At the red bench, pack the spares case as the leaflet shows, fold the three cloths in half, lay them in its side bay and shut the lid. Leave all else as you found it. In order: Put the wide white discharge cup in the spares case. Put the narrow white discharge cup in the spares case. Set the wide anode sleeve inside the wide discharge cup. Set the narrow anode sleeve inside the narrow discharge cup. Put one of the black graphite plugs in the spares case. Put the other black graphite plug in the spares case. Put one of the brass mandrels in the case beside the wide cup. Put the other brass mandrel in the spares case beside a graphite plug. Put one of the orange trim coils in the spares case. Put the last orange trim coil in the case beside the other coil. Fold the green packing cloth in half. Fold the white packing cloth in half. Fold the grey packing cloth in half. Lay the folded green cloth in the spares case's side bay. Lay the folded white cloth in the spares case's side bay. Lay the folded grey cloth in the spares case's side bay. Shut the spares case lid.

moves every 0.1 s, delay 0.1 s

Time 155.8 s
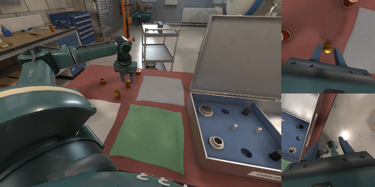C541 R604566245515598508544500410068e615518168 L483596390503599517598500482039e421543338 E543540

hold
hold
hold
L500500500500500500496
hold
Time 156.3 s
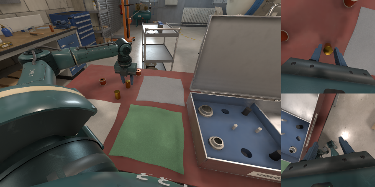C541 R604566245516598508544500410068e615518168 L483597390503599517598500482039e421543338 E543540

L500500500500500500496
L500500500500500500496
hold
L500500500500500500496
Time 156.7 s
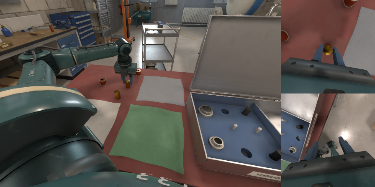C541 R604566245516598508544500410068e615518168 L483597390503599517598500482031e421543338 E543540

hold
L500500500500500500496
hold
L500500500500500500496
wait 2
L500488499
L501475498
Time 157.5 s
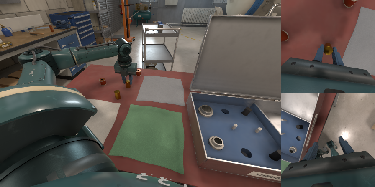C541 R604566245516598508544500410068e615518168 L483597390503599517598500482027e421543338 E543540

L503462497
L506458494
L513464488500501500500
L521473482500503500500
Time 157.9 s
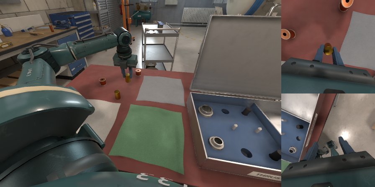C541 R604566245516598508544500410068e615518168 L484582388503599517598500482027e422541339 E543540

L529484476500504500500
L535491472500505500500
L538494469500506500500e520497510
L537495468500506500500e522494510
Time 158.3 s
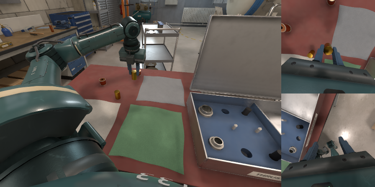C541 R604566245516598508544500410068e615518168 L495576379504599517597500476027e427541341 E543540

L537495468500505500500
L538495468500505500500
L538495469500505500500
L538495469499506500500
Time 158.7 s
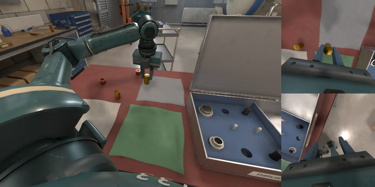C541 R604566245516598508544500410068e615518168 L511574365505599517595501469027e438539346 E543540

L538495469499506500500
L539496471500505499500
L540496474500505499500e537495505
L541497477500505500500e540494503
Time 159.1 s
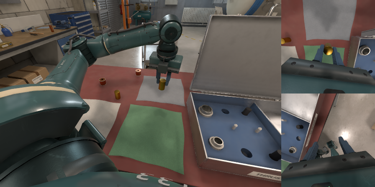C541 R604566245516598508544500410068e615518168 L529572351506599516592500461027e457537350 E543540

L543497479500505500500e544492500
L544499482500505500500
L545498485500505499500
L546499487500504499500
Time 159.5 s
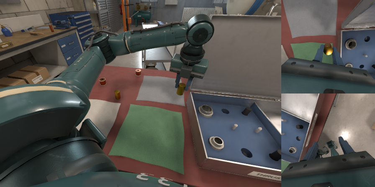C541 R604566245515598508544500410068e615518168 L548571343507599515589501454027e476535349 E543540

L548500488500504500500
L548501489501504500500
L548501491501504499500
L548501493500504499500
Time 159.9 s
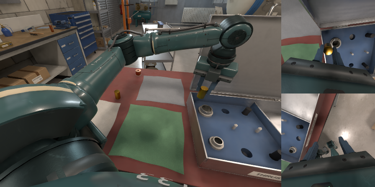C541 R604566245516598508544500410068e615518168 L568572338508599515586501449027e495534343 E543540

L548503496
L547505498
L542511499
L534517500
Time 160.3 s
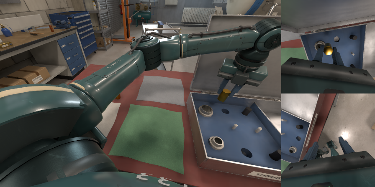C541 R604566245516598508544500410068e615518168 L586573336508599514584500446027e509534335 E543540

L521520500e516505486
L509518500
L501510501
hold
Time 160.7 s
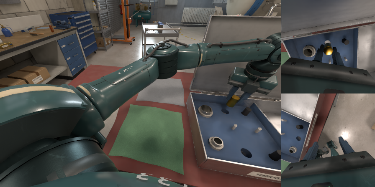C541 R604566245516598508544500410068e615518168 L596582336508599514584500447027e517537328 E543540

L500499501
L500499500
L500500500
L500505499
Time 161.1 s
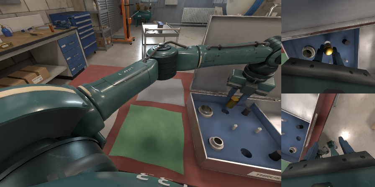C541 R604566245515598508544500410068e615518168 L596582336509599514584500447027e517537328 E543540

L500511499
L500513499
L499511500
L499508500
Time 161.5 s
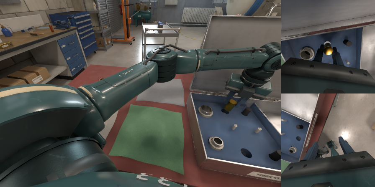C541 R604566245515598508544500410068e615518168 L596587335509599514585500447027e517539328 E543540

L500506500
L500503500
L500501500
hold
